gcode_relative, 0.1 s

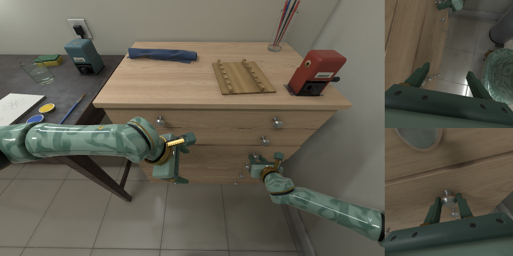R 592 -290 515, 85 -2 -53, -1 -100 1, 34. L 473 25 685, 16 -42 -89, -98 1 -18, 85. Base. Head 0 50. Camera 274 0 1108, 64 0 -77, 0 -100 0

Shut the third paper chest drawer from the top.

T1 G91 G1 X1.8 Y-0.1 Z0.0 A0.0 B0.0 C0.0 S24.1
